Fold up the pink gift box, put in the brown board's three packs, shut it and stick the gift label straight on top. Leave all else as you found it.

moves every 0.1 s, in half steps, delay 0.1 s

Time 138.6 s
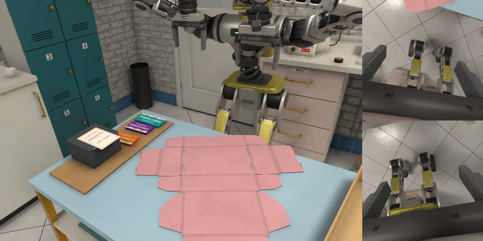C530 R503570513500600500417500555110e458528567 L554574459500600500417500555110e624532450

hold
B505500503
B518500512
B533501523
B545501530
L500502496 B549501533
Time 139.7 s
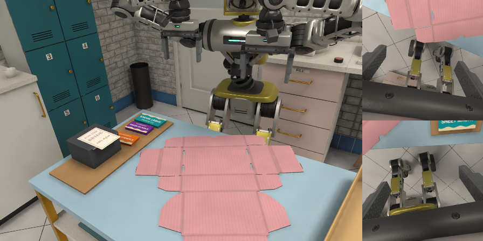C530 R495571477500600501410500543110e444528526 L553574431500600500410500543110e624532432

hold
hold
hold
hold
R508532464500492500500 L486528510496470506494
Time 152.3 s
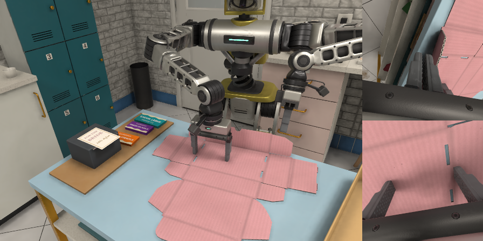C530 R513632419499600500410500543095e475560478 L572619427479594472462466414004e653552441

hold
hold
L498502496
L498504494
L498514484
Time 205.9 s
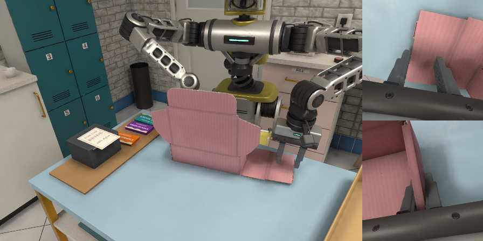C530 R488630430478583449409501541009e454545496 L566627400492600503409492540038e633555428

L496534488500504498500
L494526492
L490508500
L488502504
L486502504
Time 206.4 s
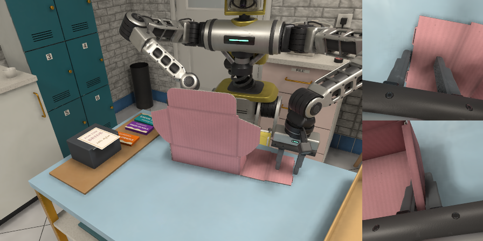C530 R488630430478583449409501541009e454545496 L565632399493600503409493541038e631557427

L488498504
L488492504
L486482504
L484474506502502506500
L480466510508502516500e514490506
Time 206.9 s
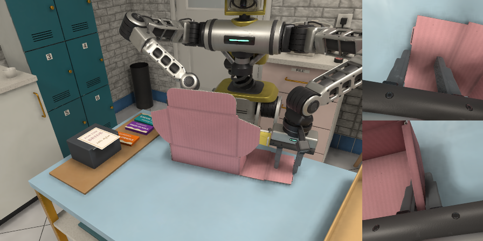C530 R488630430478583449409501541009e454545496 L564630399494600502409494541039e630556427

R496524500496498502500 L472460512512500526500e524492510
L464458516516500534500
L454462520518502536500
L444474526512502524500
L440488528
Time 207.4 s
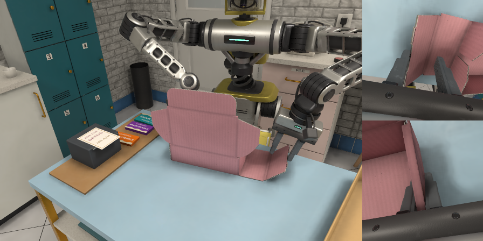C530 R488630430477583449409500541009e454545496 L558618402471595513414469539039e635555429

L456500520
L484506508504500504500
L520498492506500510500
L546490480508500516538
L550506474512500524500
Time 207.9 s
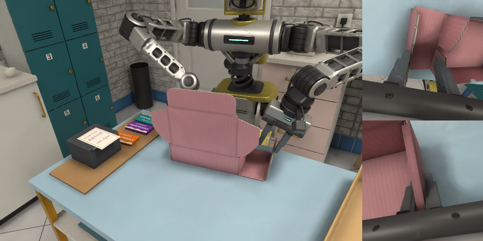C530 R488630430478583449409501541009e454545496 L555614404466593516416462539038e638556430

L540532478512500526500
L514544492508500516500
L488540504502500504522
L480528506496500492500
L484518504494500484475e476484488
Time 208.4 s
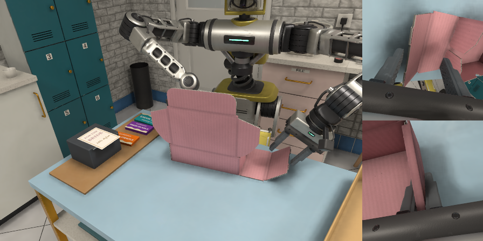C530 R488630430478583449409501541009e454545496 L560622401454586521422449536060e642562432

L488506502492500482500
L490498502492500482481
L494498500496500488500
L498500500498500496493
hold
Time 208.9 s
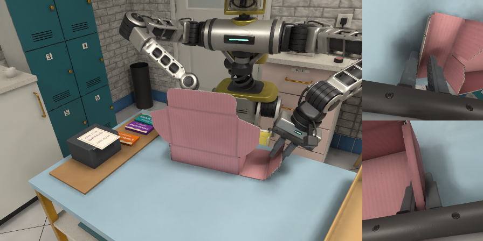C530 R488630430478583449409501541009e454545496 L558623402466593516416462539008e637558430

L498502498500500500491
hold
hold
hold
L496488500496500490500
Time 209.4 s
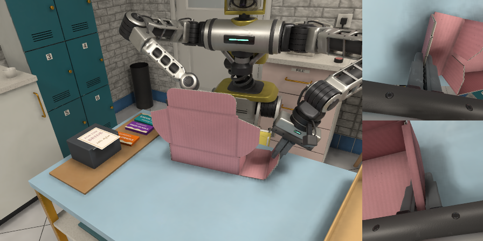C530 R488630430478583449409501541009e454545496 L558623402465593515416462538002e637558430

L488470502492500480500
L476454508488502474500
L464446514486502470500
L450448522486502468500
L440456526486502468500e402446493
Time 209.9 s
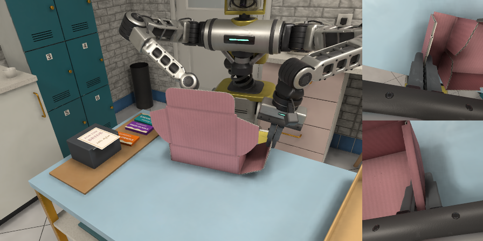C530 R488630430478583449409501541009e454545496 L551610405491600504409491541002e623547427

L432470530486502470500
L434482530488502474512
L456492520492502486500
L484500506498502496500
hold
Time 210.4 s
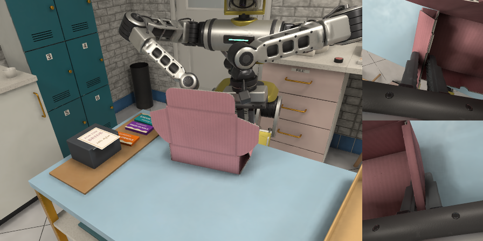C530 R488630430478583449409501541009e454545496 L538605411511599494410513541014e603540427

L500502498502500504500
L510496492506500516500
L522490486514500528500
L530488484516502534500
L534488482518502538500
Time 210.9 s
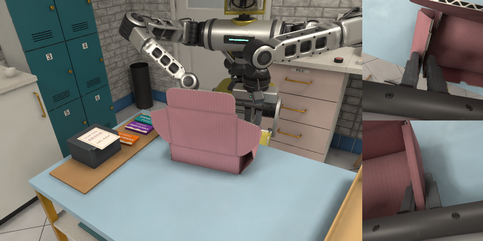C530 R488630430478583449409501541009e454545496 L542603409497600501409496541014e611542426

L554490474522500544500
L572494463524500550500
L566510466518500540500e592542529
L550524474510500524500
L540530480508500516500
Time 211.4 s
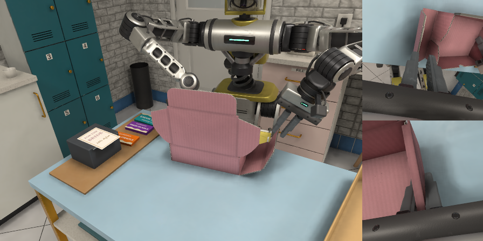C530 R488630430478583449409501541009e454545496 L558603402459589518419455538014e639553431

L542536480510500516506
L542554478512500522500
L532570480512500528512
L490554496512500526500
L442524514510500520518
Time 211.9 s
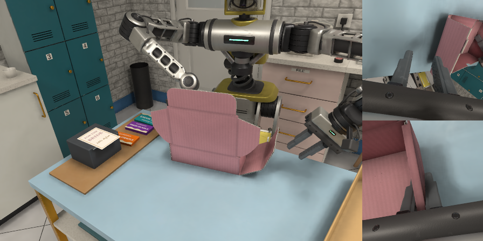C530 R488630430478583449409501541009e454545496 L568616397441576527431435532032e648563435

L418494521506500512500
L416480521500498504508e468490480
L420484519494494502500e474484482
L424496519490488502492e478490488
L428506523484482502500e488490494
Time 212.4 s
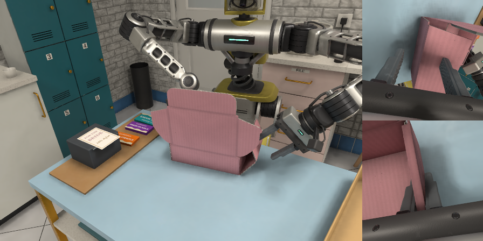C530 R488630430478583449409501541009e454545496 L545614404434571524435430530050e640564431

L434510524478480500500e486478494
L454512518474484490500e480468492
L474510510474490480500e470456490
L484510506474490474500
L486512506472490472496
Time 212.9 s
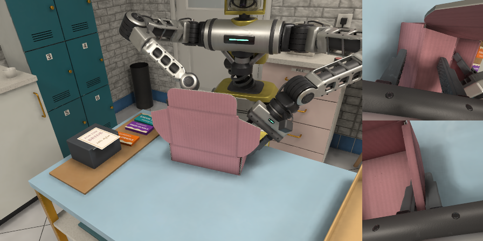C530 R488630430478583449409500541009e454545496 L534616408441581496424446536050e633554428

L490518504470492472500
L496524500468492472500
L498526498466492472500
L498526496466492474487
L504532494462494478500
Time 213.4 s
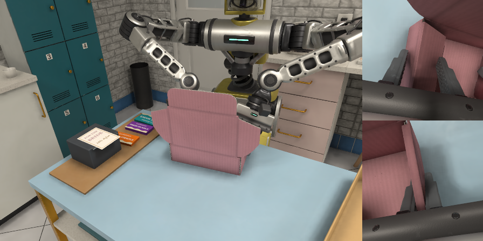C530 R488630430478583449409500541009e454545496 L533621409463587468412477541035e621545427

L504538496462496484490
L506534494474498488489
L506530496490500488490
L508522494498500492489
L508516494504500496491
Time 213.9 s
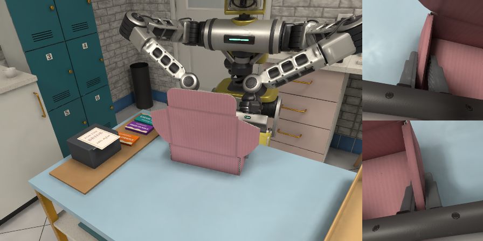C530 R488630430477583449409500541009e454545496 L535626408475580445409500542015e609545425

L506512494504500498493
L502506496504500498495
L502506496504500498495
L502504496
hold
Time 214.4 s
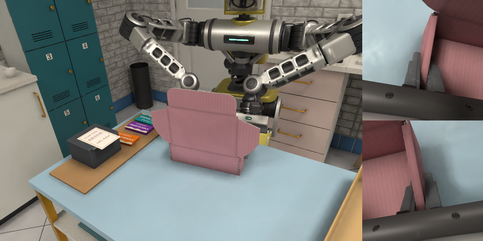C530 R488630430477583449409500541009e454545496 L535626408475580445409500541008e610545425

hold
hold
L502512496
L502522498504500500505
L502532496
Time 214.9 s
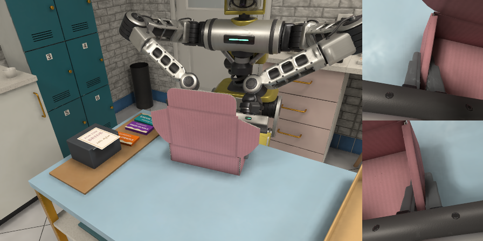C530 R488630430477583449409500541009e454545496 L536626408476580445409501541008e610545425

L502540496
L502548496
L502554498
L502550498
L502544498506502498508
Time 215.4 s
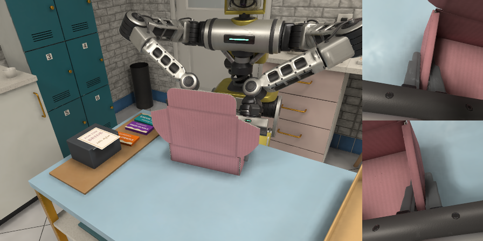C530 R488630430477583449409500541009e454545496 L535628407475579444409500541009e609547425

L502546498506502498500
L502546498
hold
L502538496500502502510
L502538496498502502504
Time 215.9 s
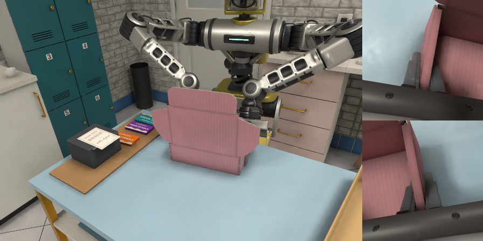C530 R488630430477583449409500541009e454545496 L535630408476582448409499541019e609548425

hold
hold
hold
L504536492
L504536492494500500500
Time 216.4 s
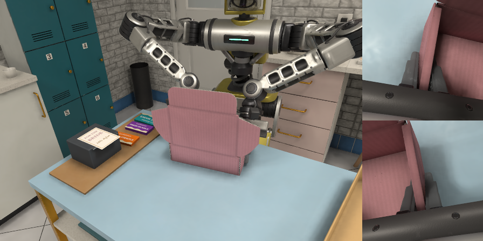C530 R488630430477583449409500541009e454545496 L535630408475582449409499542013e609548425

hold
hold
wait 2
R500508500498500500505e488518506 L500514496496500500500
R500496500500500500517e482520512 L498496498500500500512
R500490500e490512508 L498490498
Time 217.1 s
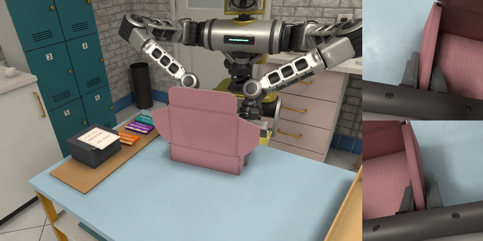C530 R488630430478584450409500541025e453546496 L535630409477584451409500542016e609547425

R502486502 L500486502494500504503
R510462522 L510462522496500502500
R516436542500502500507 L520436540500498502500
R506430550502510494500 L530426542504488504500
R488440548508522486509 L534434530512478506505
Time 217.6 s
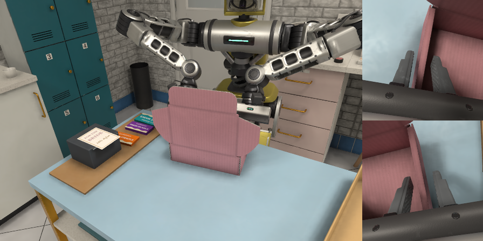C530 R490619437477583450409501542033e451542501 L538619414475583450409498541029e613542427

R458452542514540474500 L540442510522464510500
R436462536520554466508 L546448494528450512504
R426466537522560462500 L548450488530442514500
R430470536520562462506e470504562 L548450486532442516500
R452488542514566470500e480502546 L546452486532442516500
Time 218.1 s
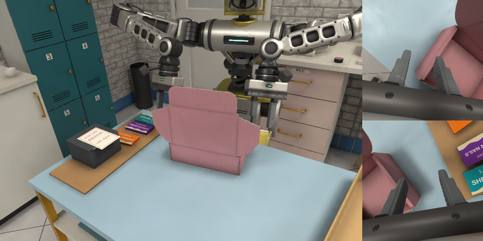C530 R475606448485595472440514579056e442538518 L551603415485591461402482497038e627537431

R476508548508570480506e486504534 L542454486530442514500
R486516552506572484500e488506530 L530460480526440508500
R486516554506572484507e488508534 L516464474522438504503
R486518552506572484500e486514536 L508466472520438504500
R486518552506572484506e486514540 L510466472520438504500
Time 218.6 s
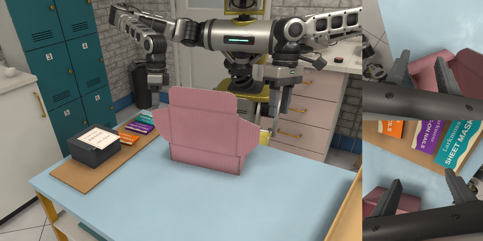C530 R469608462491599487506514599069e438539529 L559591410493598479423481439041e634535435

R488516552506572484500e488514542 L512466472520438504500
R488514548504568486500e490514544 L510470474518442504500
R492510530504542490500e494512528 L506482484512466502500
R496504510502514496500 L502496494504490500500
hold
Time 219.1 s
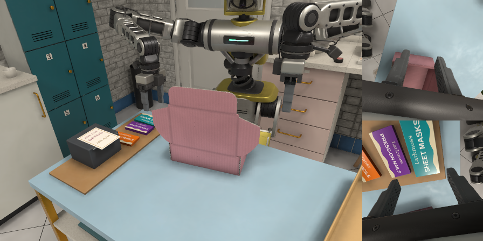C530 R466612473499600494557506582075e435543540 L561583404496600492459491409041e630532434

R500500498 L500502500
hold
hold
R502500500 L502500500
R502498502
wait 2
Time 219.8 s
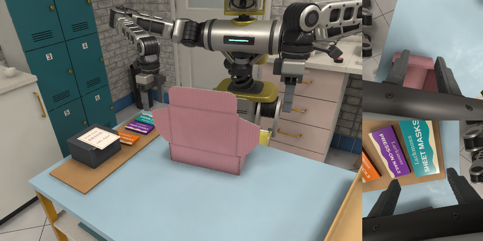C530 R466611473498600494557506582075e435543540 L561584404497600492459491409041e630532434

hold
R480520516504500500496
R460540532506498498492
R452546538508498498500 L500500502
R454546536508500498500e492540534
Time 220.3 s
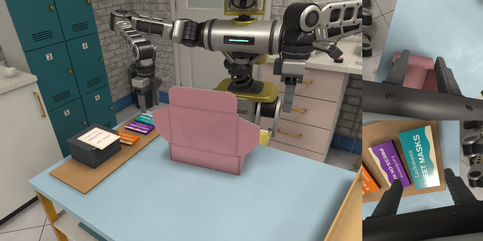C530 R459618479499600498556502583067e433549546 L561584404497600492459491409041e630532434

R472544522e494540520
R490542510502500500500
R498526502
hold
hold
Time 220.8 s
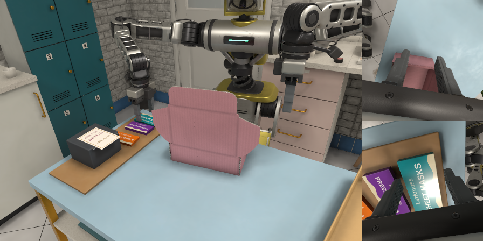C530 R455627482500600500556500583067e432554548 L561584404497600492459491409041e630532435

hold
R502502500
R502506502
R502510502
R500512500
R500512500
R500512500
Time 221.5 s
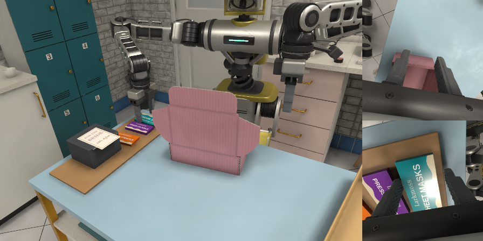C530 R456628482500600500556500583067e432555548 L561584404497600492459491409041e630532435

hold
hold
R500500500500500500493
hold
hold
